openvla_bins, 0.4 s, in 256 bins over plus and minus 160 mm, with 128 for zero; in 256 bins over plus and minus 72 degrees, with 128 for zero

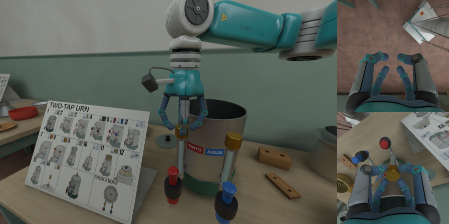R 32 32 298, -1 94 35, 4 -35 94, 37, tips 0 -25 123, 25 0 123, 0 25 123, -24 0 123. L -445 70 -10, 1 94 35, 91 -16 39, 30, tips 0 22 123, 22 0 123, 0 -22 123, -22 0 123. Base. Camera 394, 0 -93 -35

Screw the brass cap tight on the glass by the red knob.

128 128 128 128 128 128 47 128 133 128 123 128 128 128 124 128 133 128 128 128 128 128 128 128 128 61 128 128 128 128 128 128 128 128 128 128 128 128 128 128 128
